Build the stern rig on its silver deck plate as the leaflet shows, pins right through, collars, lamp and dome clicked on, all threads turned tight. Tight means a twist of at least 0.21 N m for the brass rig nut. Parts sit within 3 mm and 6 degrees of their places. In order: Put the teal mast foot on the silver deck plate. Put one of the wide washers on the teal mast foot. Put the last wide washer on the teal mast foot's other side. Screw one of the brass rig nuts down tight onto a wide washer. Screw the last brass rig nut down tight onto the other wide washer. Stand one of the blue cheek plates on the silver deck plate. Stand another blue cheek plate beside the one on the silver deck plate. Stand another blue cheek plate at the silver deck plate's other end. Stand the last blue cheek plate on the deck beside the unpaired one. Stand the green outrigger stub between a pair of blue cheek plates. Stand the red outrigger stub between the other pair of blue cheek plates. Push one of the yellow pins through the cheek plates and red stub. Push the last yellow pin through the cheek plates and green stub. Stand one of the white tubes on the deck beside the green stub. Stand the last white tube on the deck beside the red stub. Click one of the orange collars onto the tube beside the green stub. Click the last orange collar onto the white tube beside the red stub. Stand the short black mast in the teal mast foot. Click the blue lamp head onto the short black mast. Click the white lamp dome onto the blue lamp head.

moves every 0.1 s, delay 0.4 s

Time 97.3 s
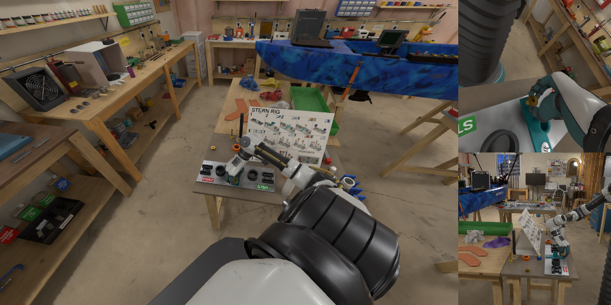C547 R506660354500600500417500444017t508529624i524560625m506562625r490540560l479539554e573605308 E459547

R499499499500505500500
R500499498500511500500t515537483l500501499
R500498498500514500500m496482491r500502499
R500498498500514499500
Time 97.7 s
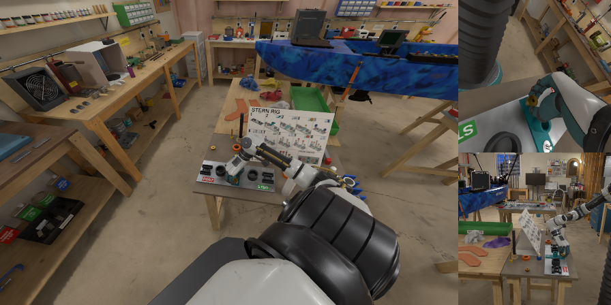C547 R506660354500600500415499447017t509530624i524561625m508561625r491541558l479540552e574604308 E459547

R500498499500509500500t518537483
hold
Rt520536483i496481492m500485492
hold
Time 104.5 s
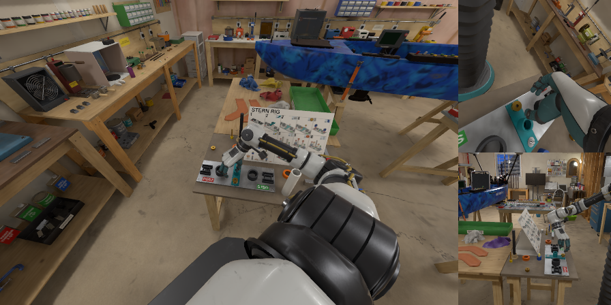C547 R502647358499600501408499461041t515519625i524575626m506575626r490540566l478539560e579595312 E459547

R478503549500532501500
R478504548499531501500
R477504547499532501500
R478505546499532500500
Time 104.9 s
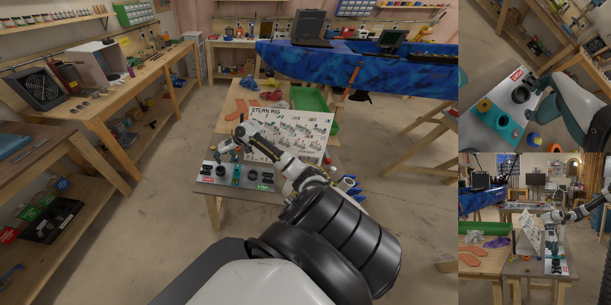C547 R493648377497600500400497501042t515518624i524576625m506575626r490540566l478539560e566605313 E459547

R477505544499531499500
R478505541500529498500
R481505533500525497500
R485504525501521496500
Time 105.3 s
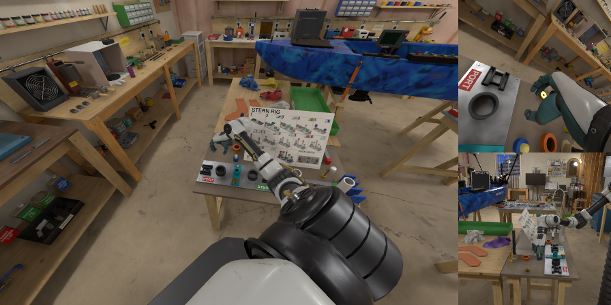C547 R485650396495600499410496543042t515518624i524576625m506575626r490540566l478539560e546612316 E459547

R490504517501515497500
R494504511502510497500
R498503505
hold
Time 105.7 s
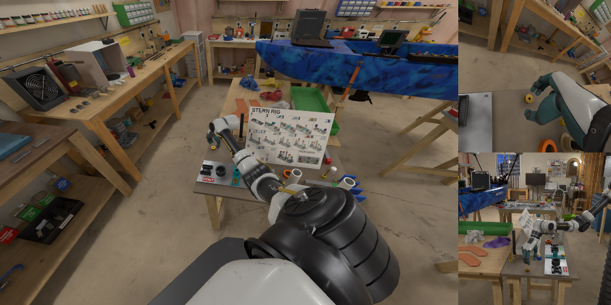C547 R477653411497600498432499573042t515518624i524576625m506575626r490540566l478539560e525610320 E459547

hold
hold
hold
hold
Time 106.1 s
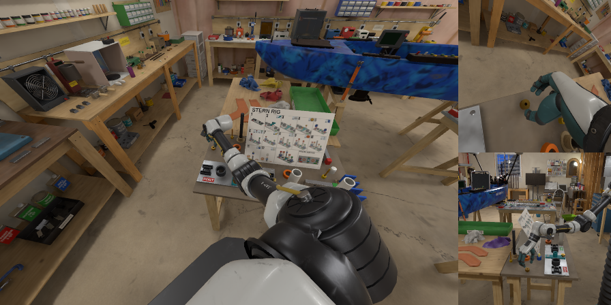C547 R475655416500600500441500581042t515518624i524576625m506575626r490540566l478539560e516607322 E459547

hold
R501497497
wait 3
R500507499
R500515500
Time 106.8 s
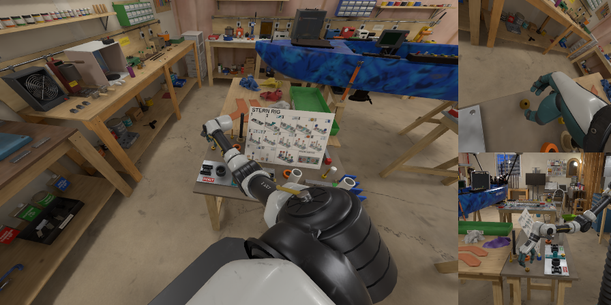C547 R475655416500600500441500581042t515518624i524576625m506575626r490540566l478539560e516607321 E459547

R499519500
R499516500
R499513499
R500510498
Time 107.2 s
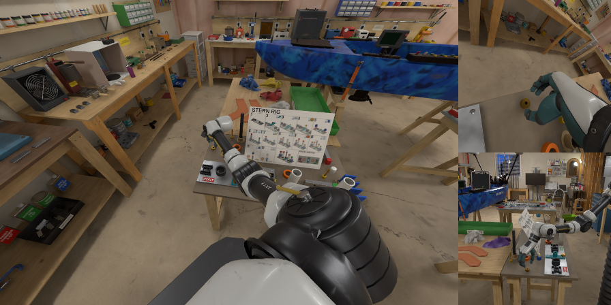C547 R475657416500600500441500581042t515518624i524576625m506575626r490540566l478539560e516608321 E459547

hold
hold
R500498499
Rt500506500i500495500m500495500
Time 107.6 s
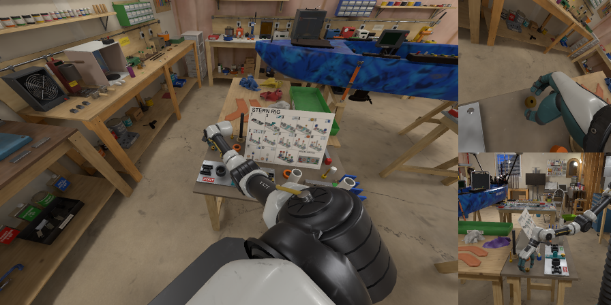C547 R475664416500600500441500581042t515518624i524576625m506575626r490540566l478539560e514607322 E459547

hold
R500498498m500494500
Rt500504500i500495500m500494500
Rt500504500m500494500
Ri500495500m500494500
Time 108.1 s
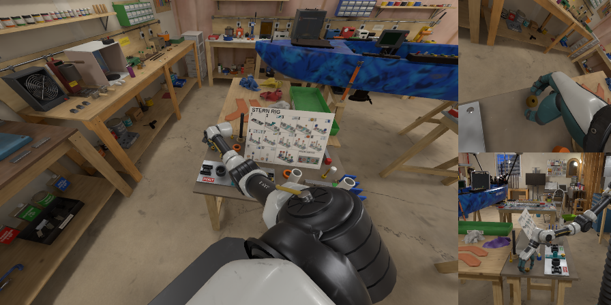C547 R475666416500600500441500581038t515521624i524573625m506573626r490540566l478539560e514606322 E459547

Rt500504500i500495500m500494500
Rt500504500i500495500m500494500
Rt499499500i500495500m500500499
Rt500502500i499500500m500498499
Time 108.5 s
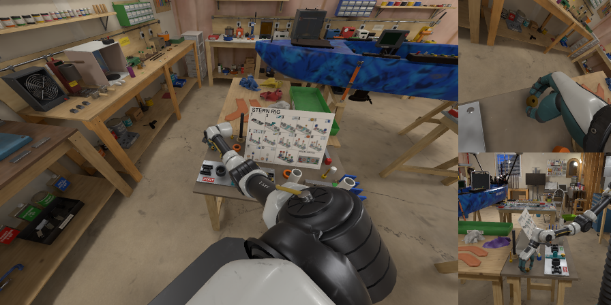C547 R475666416500600500441500581027t515525624i524568625m506566626r490540566l478539560e514606322 E459547

Rt500510498i499497499m500495498r500500499l501500499
Rt502518495i499495498m500491497r500500497l501500497
Rt501516495i499494498
Rt501516496i499493498m499491497r500500497
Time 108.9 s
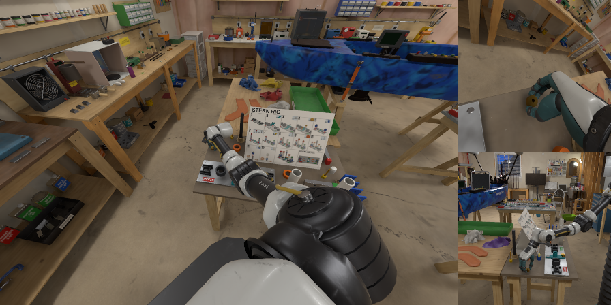C547 R475666416500600500441500581022t515526625i524563626m506562626r490540566l478539560e514606322 E459547

Rt501515496i499492498r500500497l501500498
Rl501500498
Rr500500497l500500498
Rr500500497l500500498
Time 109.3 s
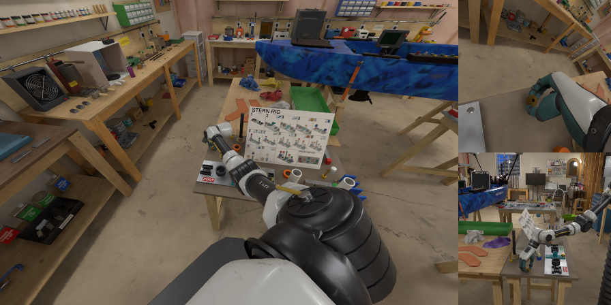C547 R475666416500600500441500581019t516528624i524564625m507562626r490540563l479539557e514606322 E459547

hold
R500497498r500501498l500501498
R501491497
R504484495499498501500
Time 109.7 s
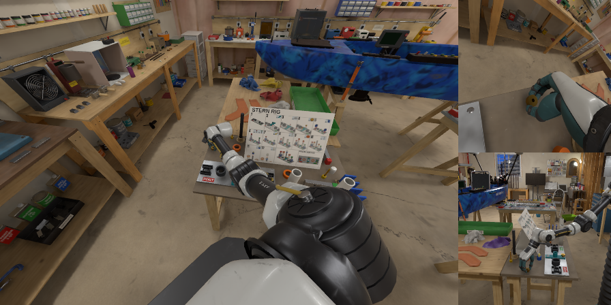C547 R475666416500600500441500581019t516528624i524563625m506561626r490540561l479539555e514606322 E459547

R512482489499493501500r499501499l500501498
R521484481499486501500
R531486471499480502500t501518495i498491497r500501499
R537484464500475503500t501520494i498490497m500491496r500501499
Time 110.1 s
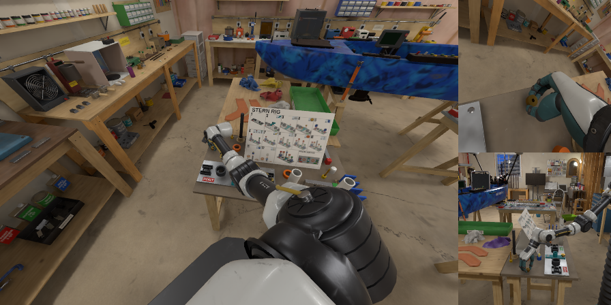C547 R475665416500600500441500581019t516528624i524563625m506561626r490540558l479540553e514607321 E459547

R541485459501472503500t501521494m500490496l500501500
R542486456502471502500r500501499
R541489456501472501500r500501499
R537492458500474499500
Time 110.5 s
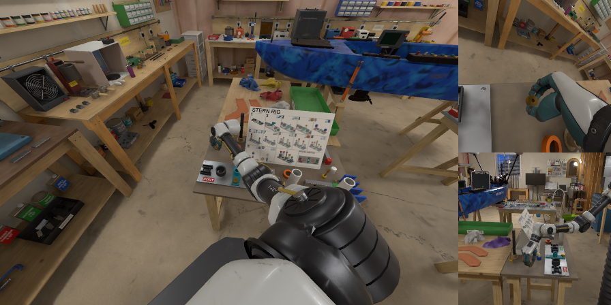C547 R483659409499600499429500570019t516528624i524563625m506561626r490541557l478541551e529612319 E459547

R531496464500477498500
R524499470500481498500
R517501478500486499500
R510501486499491499500
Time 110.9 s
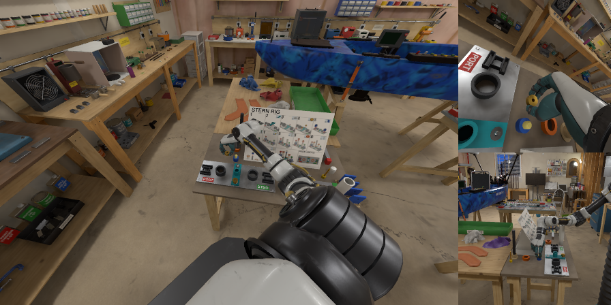C547 R498654393497600501408497538019t516529624i524563625m506561626r490543556l478542551e559609314 E459547

R505501493499495499500
hold
hold
hold
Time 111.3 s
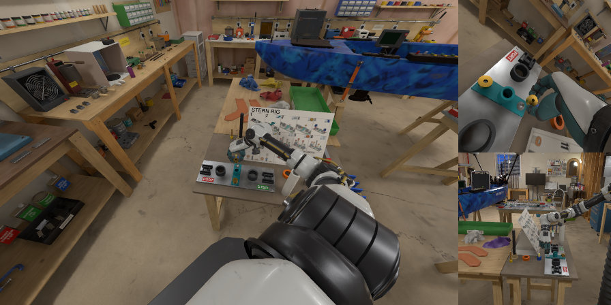C547 R509654381499600501401499512019t516529624i524563625m506561626r490543556l478542551e575598313 E459547

hold
hold
hold
hold
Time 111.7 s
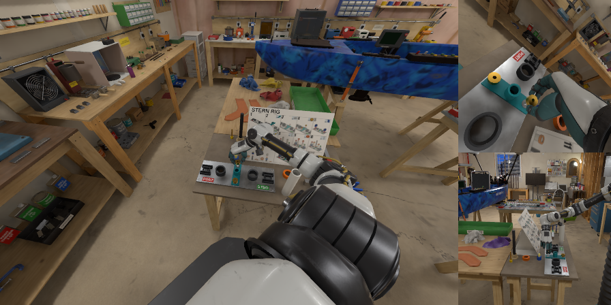C547 R511655379500600500400500507019t515529624i524563625m506561626r490543556l478542551e576597313 E459547

R499499500
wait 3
R500501499501500501500
R501503499502500501500
R501503499
R500500500
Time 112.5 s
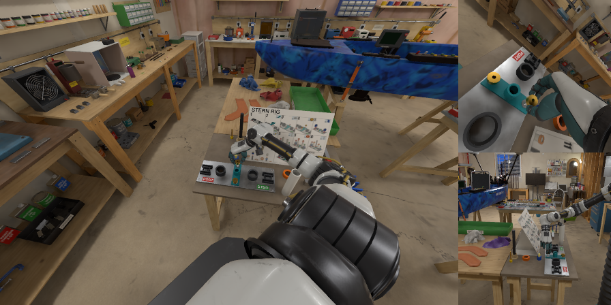C547 R510655380500600500400500507019t515529624i524563625m506561626r490543556l478542551e576598313 E459547

hold
hold
hold
R499501499t500520493i498489496
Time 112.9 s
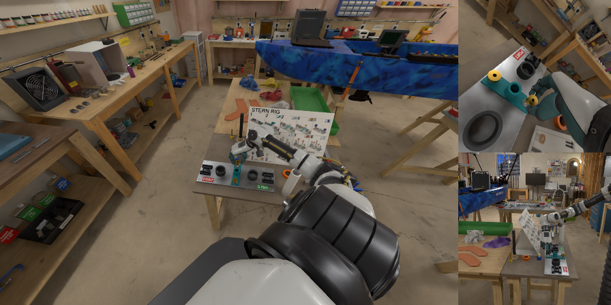C547 R511656380499600502400499507019t516529624i524563625m506561626r490543556l478542551e576598312 E459547

R499505499
R500506499
R500505499
hold
hold
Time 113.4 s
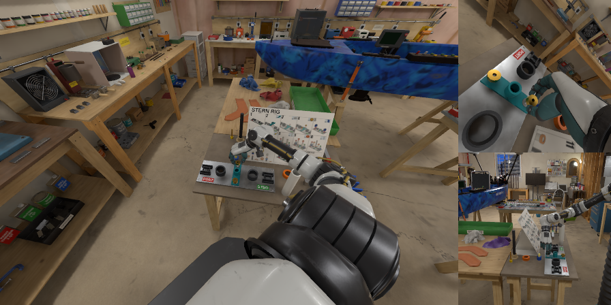C547 R511657380499600501400499507019t515529624i524563625m506561626r490543556l478542551e576598312 E459547

hold
R500500500500514500500
R500501499500527500500
R501500499501535500500
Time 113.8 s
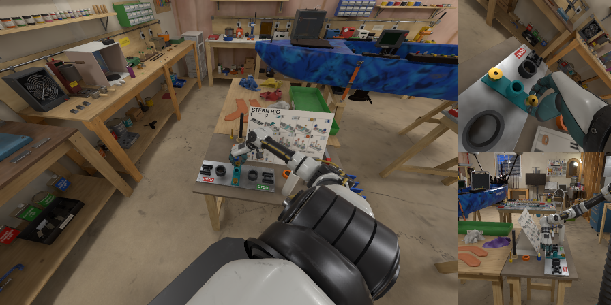C547 R511659380499600502400499507018t514529624i523563625m506561626r490543556l478542551e575600312 E459547

R500500499500537500500
R500500499500538500500
R500500498500537500500
R500500498501533500500t502515496i499492498m500492497
